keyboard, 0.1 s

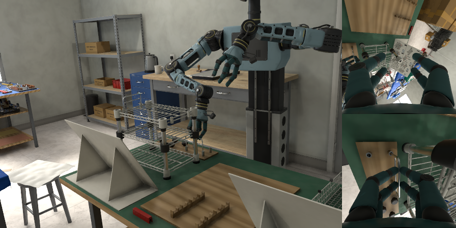R 87 526 1484, -24 94 -24, -68 -34 -65, 1, tips 19 -8 131, 19 9 131, -19 9 131, -19 -9 131. L 185 209 1249, -55 79 -27, -40 -53 -75, 54, tips 18 35 131, 19 -35 131, -19 -35 131, -19 35 131. Base. Camera 627, -2 26 96, 100 7 0

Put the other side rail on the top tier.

R> r13 x1 L> x1
